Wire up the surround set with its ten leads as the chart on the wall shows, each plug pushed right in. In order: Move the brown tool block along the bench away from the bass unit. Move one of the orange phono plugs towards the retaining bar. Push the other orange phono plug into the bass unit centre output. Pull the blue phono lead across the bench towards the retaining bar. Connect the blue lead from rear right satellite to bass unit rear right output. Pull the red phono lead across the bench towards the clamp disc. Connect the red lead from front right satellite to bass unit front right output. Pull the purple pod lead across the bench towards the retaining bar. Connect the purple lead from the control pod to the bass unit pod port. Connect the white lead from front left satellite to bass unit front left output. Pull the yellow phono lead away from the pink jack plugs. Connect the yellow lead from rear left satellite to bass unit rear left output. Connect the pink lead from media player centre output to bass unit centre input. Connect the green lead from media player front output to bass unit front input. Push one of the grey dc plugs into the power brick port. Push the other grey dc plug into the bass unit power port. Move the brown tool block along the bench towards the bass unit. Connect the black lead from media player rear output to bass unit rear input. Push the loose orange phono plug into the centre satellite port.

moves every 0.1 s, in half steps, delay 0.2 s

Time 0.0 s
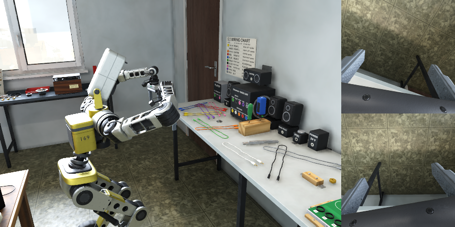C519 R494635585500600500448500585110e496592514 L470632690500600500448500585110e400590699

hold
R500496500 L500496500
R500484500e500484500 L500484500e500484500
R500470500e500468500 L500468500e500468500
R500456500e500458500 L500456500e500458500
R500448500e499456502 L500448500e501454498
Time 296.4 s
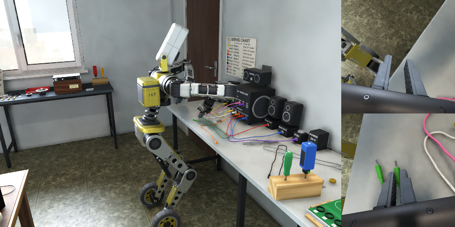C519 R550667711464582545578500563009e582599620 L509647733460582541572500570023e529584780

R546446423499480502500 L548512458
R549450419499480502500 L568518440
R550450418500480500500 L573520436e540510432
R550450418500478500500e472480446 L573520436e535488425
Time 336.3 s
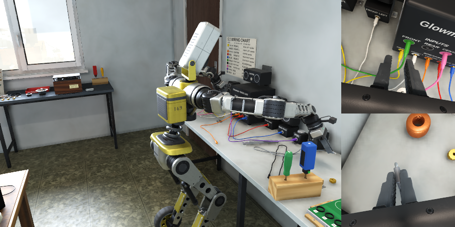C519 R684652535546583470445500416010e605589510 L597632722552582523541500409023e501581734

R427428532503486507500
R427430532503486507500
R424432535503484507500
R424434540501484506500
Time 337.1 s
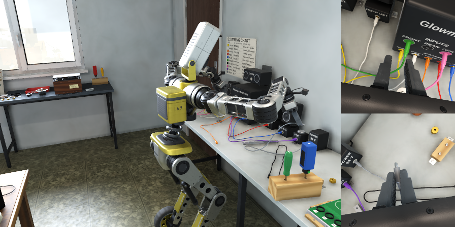C519 R652622552545588484466500406010e592588499 L597632722552582523541500409023e501581734

R433478583501482506500
R441488581501484503500
R464496553501490503500
hold
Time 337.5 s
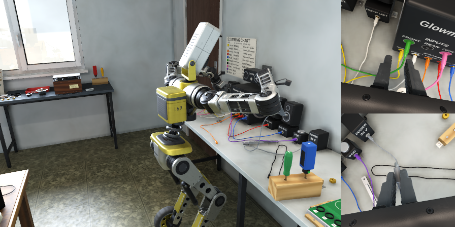C519 R637616568545589490478500402010e596581503 L597632722552582523541500409023e501581734

R499500502502498501500
R500500500
hold
R490502522500496500500e507482515
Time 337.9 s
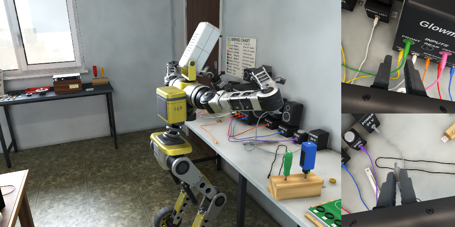C519 R634615572544589492482500402010e599578507 L597632722552582523541500409023e501581734

R468504560500490500500e525462542 Le500494500
R451506588500484500500e539454566
R448510596500482500500e543454578
R449512594502484501500e539458588
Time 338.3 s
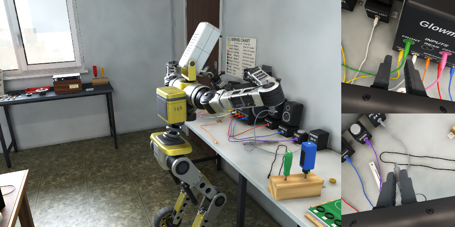C519 R629616581545589494487500401010e602574511 L597632722552582524541500409023e501581734

R449510594502484501500e534462594
R453512596500482500500e530466601
R457514597500482500500e524474606
R463518599501484498500e518482607
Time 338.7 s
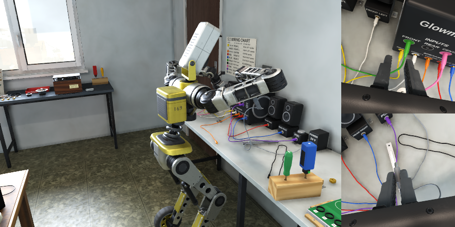C519 R618618602546589500500500400010e610564530 L597632722552582524541500409023e501581734

R471520602501484498500e512490608
R480524603502484497500e506498604
R485528602502486497500
R495532601502486494500
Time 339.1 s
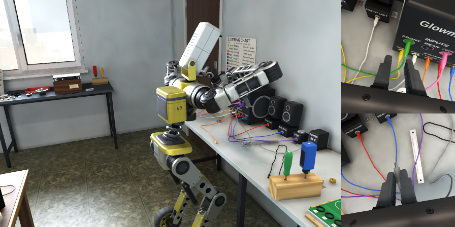C519 R611622624546589505512499401010e615560554 L597632722552582524541500409023e501581734

R504534603502486494500
R511536600503488492500
R516536599503490492500
R519538599503490492500
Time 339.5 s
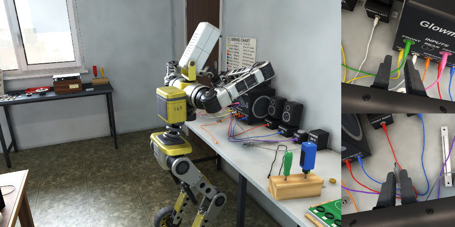C519 R610630647549587510522499402010e614563576 L597632722552582524541500409023e501581734

R519538599503488492500
R518536590503488492500
R516530579505490493500e475528558
R514520554503494495500
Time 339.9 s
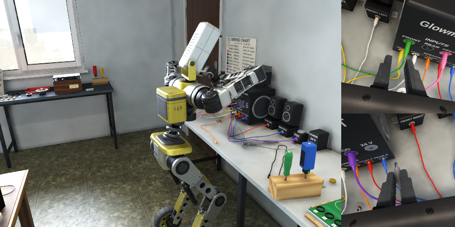C519 R613638668552584516530499404010e611571593 L597632722552582524541500409023e501581734

R508508523
L500500500
hold
R503498499
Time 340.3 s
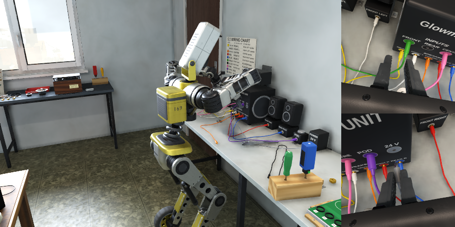C519 R615642678554582519533500406010e607575602 L597632722552582523541500409023e501581734

R509498501
R521496505
R525498505
R521498505
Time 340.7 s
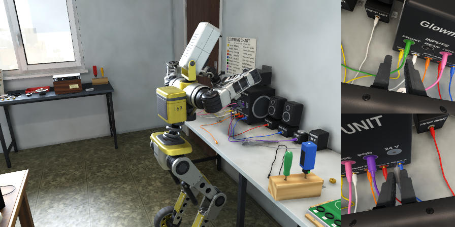C519 R617641678554582519533500406010e607575602 L597632722552582523541500409023e501581734

R515500503
R512500504
R510500502
R510500502
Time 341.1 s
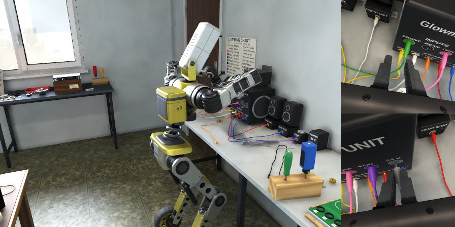C519 R620641679553582519534500406010e607576601 L597632722552582523541500409023e501581734

hold
R509500501
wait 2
R515500503
R518500505
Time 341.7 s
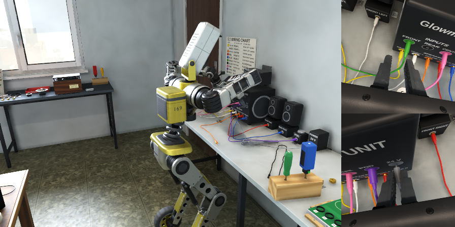C519 R621641679553583519533500406010e607576601 L597632722552582523541500409023e501581734

R521500505
R524500507
R529500508
R530500509
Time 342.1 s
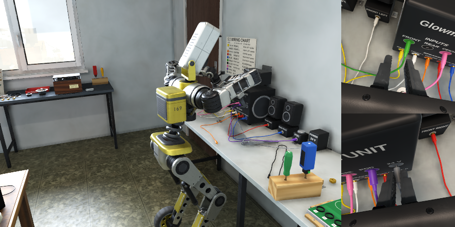C519 R622641680552583518533500406010e607577602 L597632722552582524541500409023e501581734

R526500508
R524500507
R517500504
R509500501503500495516
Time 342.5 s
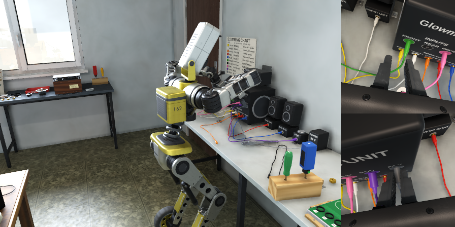C519 R623641680552584518533499406010e607577602 L597632721552582524541500409023e501581734

hold
R504500501
hold
R496496499
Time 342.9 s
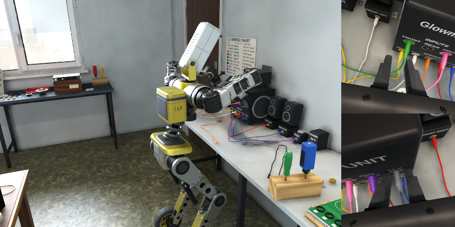C519 R624641680553583519533500406026e608577601 L598632722552582523541500409023e501581734

R483476493
R468452490
R460440487
R463444487
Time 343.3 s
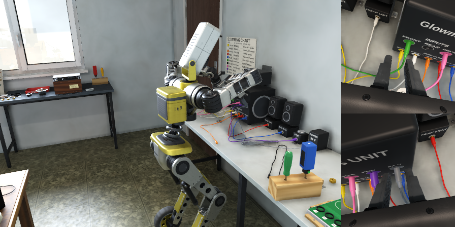C519 R621638679554582519533500406026e608575601 L597632722552582523541500409023e501581734

R480468491
R492490497
hold
hold
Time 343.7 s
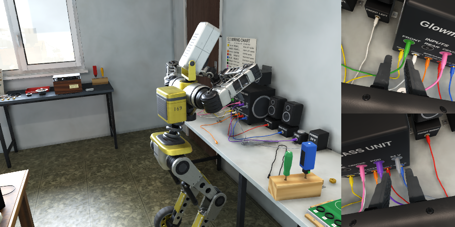C519 R615628677554582519533500406026e606569599 L597632722552582523541500409023e501581734

R518500457499498497500 L496496488
R535498415501494496500 L494492474
R542496398503494495500e540476396 L492488465
R539496398503494495500 L491490467
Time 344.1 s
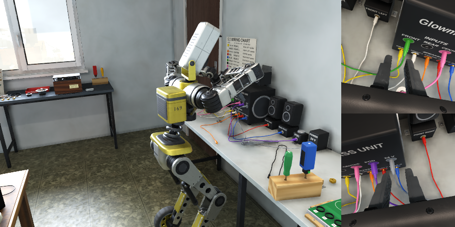C519 R617628671555582520534499406026e608568596 L597632720552582523541500409023e501581734

R537498401501492496500 L490492469
R540498401501492496500 L493490468
R540498401501494496500 L492490470
R538496400501494496500e502504382 L490490469
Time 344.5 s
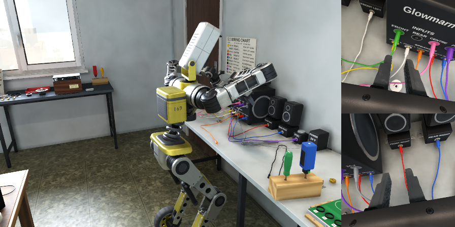C519 R626627649556579525540500408026e616564572 L595630713552582523541500409023e502579733

R538496400501494496500e491508377 L490490469
R541498399501494496497e482518375 L492490470
R540498401502494497500e471528373 L492492473
R540496401502494497500e460536375 L493494475
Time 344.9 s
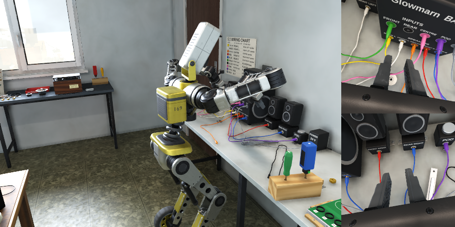C519 R634627627558577529545500410026e616566546 L593627706552582523541500409023e504578733

R538496400501494496500e450544380 L494494477
R538498403501494496500e442550391 L496494481
R533498414502494497500e439550409 L495494482
R529498430502496497500 L495494482
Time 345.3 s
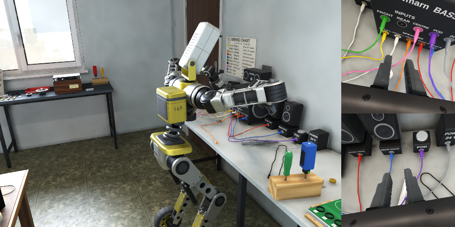C519 R643626605558574533549500413023e608574518 L591626701552582523541500409023e506576732

R516498460 L496496488
hold
hold
hold
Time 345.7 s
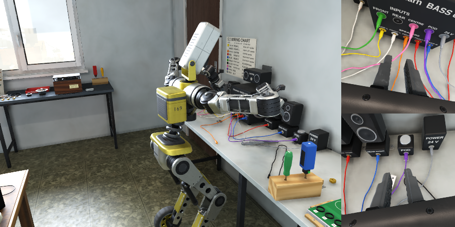C519 R647625592559573536552500414023e597583503 L590625698552582524541500409023e507574732

R500500500500500500500 B500500499
B498500494
B496500483
B493500470
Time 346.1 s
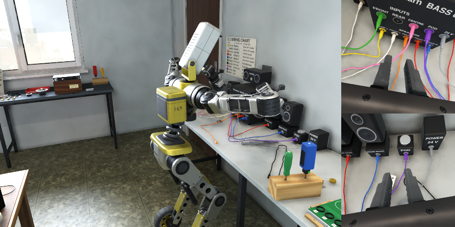C519 R647625592559573535551500414023e597583503 L591625697552582523541500409023e508574732

R501500496 L501500498 B491500459
B489501449
B487501440
B485501433
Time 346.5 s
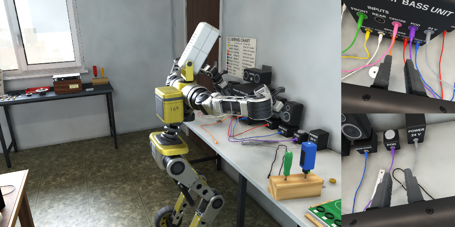C519 R642625577562573529542500409023e586583496 L597625688554582518531500405023e516574731

L501498498 B483501429
B483501426
L500500500 B483501424
B483501425
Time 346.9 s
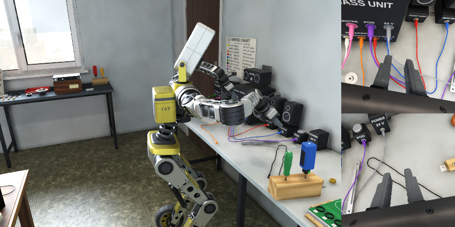C519 R627625549567573516523500403023e556583482 L606625667557582506511500401023e535574726

B484501428
B485501433
B486501440
B488501449
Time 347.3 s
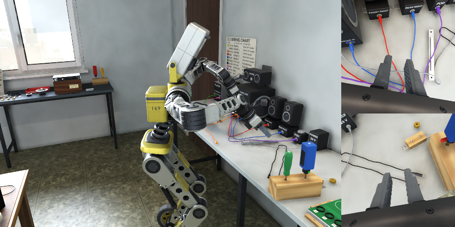C519 R605625523569573500500500400023e520583473 L611625642557582494488500401023e555574716

L499500502 B491500459
B494500469
B496500481
R502500501 L501500503
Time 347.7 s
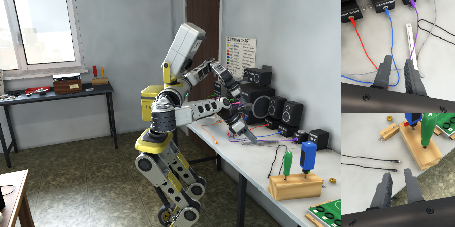C519 R588625509568573490486500401023e494583472 L611625626555582485474500403023e567574706

R503500502
hold
hold
hold
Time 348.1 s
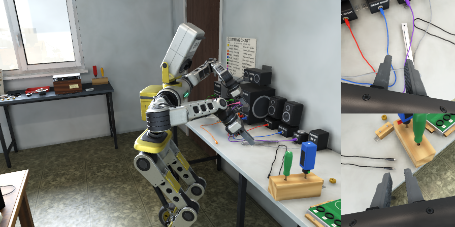C519 R585625507568573489484500401023e489583472 L611625625555582484472500404023e570574704

R515528474500492490529
R531556448498482479540
R534568436498480474540
R533564438498480474540
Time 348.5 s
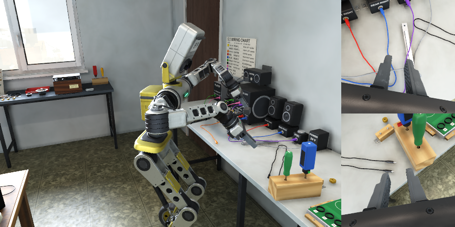C519 R588629504572569491488501401044e488585472 L611625625555582484472500404023e569574704

R533564438498480474540
R531564438500480476512e500526500 Le500500500
R525556447500482478500
R520544458500488483500
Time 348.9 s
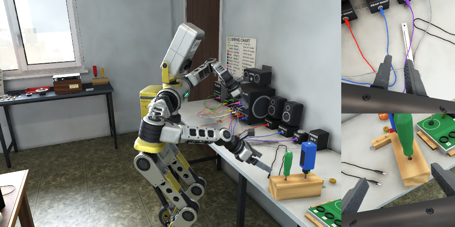C519 R595643490584555502503500400110e482592472 L610625625555582484472500404023e569574704

R510524478500492490500
hold
R501498498
hold
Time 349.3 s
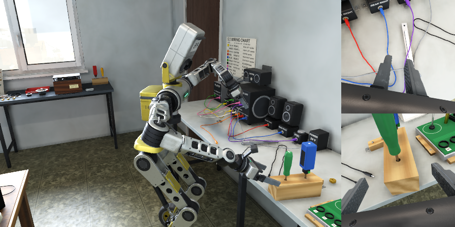C519 R599651483588546510511500401110e485596472 L611625624555582484472500404023e569574704

R503506499 L504496501
R509534501501500506500 L527472499
R520560502499500512500 L553448498
R535562502499500512500 L563438497
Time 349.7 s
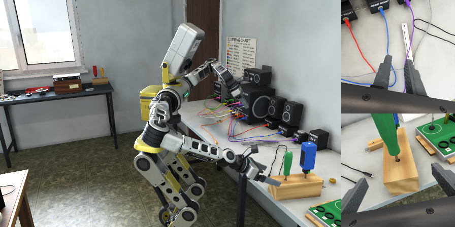C519 R599652483588546510511500401110e485596472 L611624625555582484472500404023e569574704

R543552505499502509500 L564436498
R547532506 L564434498
R550518505499500502500 L564436498e511472474
R550508505 L563436497
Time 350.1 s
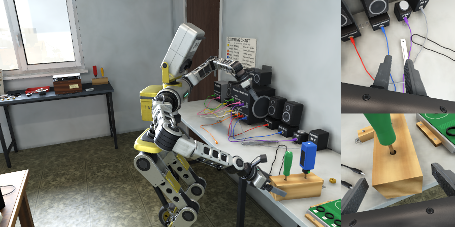C519 R607665484584553509511500401110e496600472 L625610624554582484472500404023e571570701

R547506506500500500460 L563438497
R529504503500500500460 L553448498
R510500500500500500460 L540458499
R500498500500500500460 L522476500
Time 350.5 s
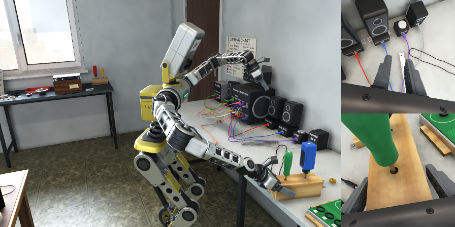C519 R618667485584553510511500401077e508602474 L639596623554582484472500404023e574565695

R499498502500500500490
R499498502500500500490 L502500501
R500498500500500500490
hold
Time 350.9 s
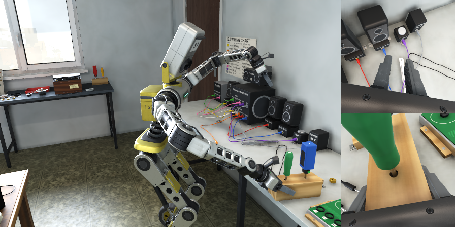C519 R618667485584553509511500401070e509602475 L643592623555582484472500404023e575563692

hold
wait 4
R499484502
R499468502
R502446504
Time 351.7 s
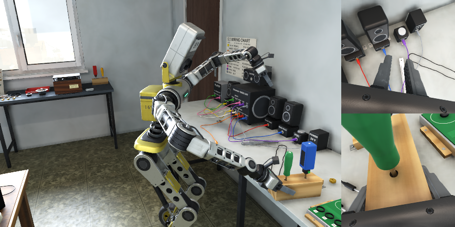C519 R618667485584553509511500401070e509602475 L643592623555582484472500404023e575563692

R507428507
R508422523500498493500
R509430543
R512450567500496493500
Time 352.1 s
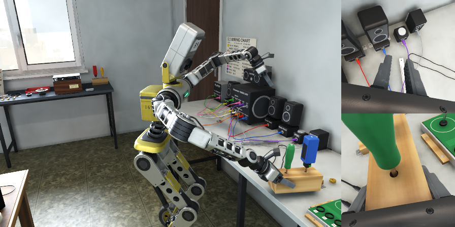C519 R618658486583555509511500401070e510593475 L643592623555582484472500404023e575563692

R515470581502494494500
R516484586501494496500
R519484589502494494500e528522509
R516484589502494494500e532520513
